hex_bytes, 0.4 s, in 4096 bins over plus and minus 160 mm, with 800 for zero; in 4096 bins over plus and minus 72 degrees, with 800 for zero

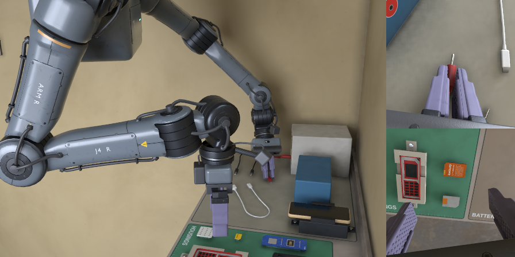R 39 439 768, 1 100 1, 1 1 -100, 94. L 236 605 1319, 4 82 -57, -100 0 -7, 11. Base. Camera 623, -1 31 95, 100 3 0

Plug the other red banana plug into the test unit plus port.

8008008008008008000008EF7FF7058A6801711FFE800800800
